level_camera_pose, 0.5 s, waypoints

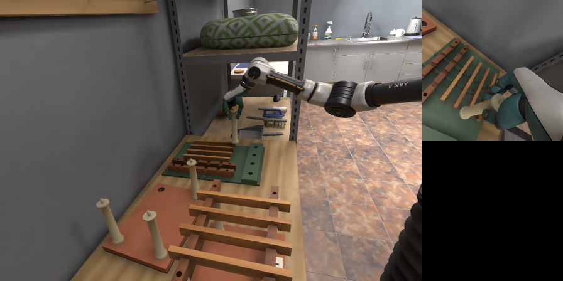R 63 377 907, 1 100 0, -96 1 29, 14, tips 15 29 125, 24 57 125, 7 59 126, -11 43 56, -22 42 51. Base. Camera 583, -4 47 88, 100 9 0
R516594477501600500404501529014t500500500i500500500m500500500r500500500l500500500 B500500500

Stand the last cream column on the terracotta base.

R516594477501600500404501529000t499515496i498494498m499489495 B473415626
